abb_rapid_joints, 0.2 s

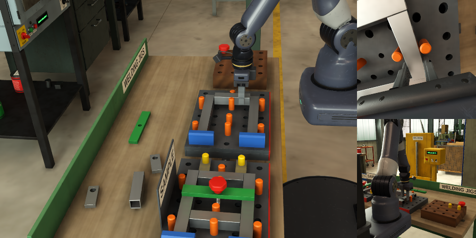R joints -18 32 114 -1 34 19, 373 102 66, 0 -1 -100, 0 -100 1, 30. Torso joints 526. Base. Camera 315 1428 842, 17 -82 -54, -98 -17 -6
MoveAbsJ [-18.3,31.8,114.4,-0.6,33.9,19.0], vmax, fine, tool0;
g_MoveTo 29.7;
Set_torso [525.7];
Set_base [0.0,0.0,0.0];

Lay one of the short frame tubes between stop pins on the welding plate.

MoveAbsJ [-18.4,33.3,114.6,-0.7,32.1,19.2], vmax, fine, tool0;
g_MoveTo 19.8;
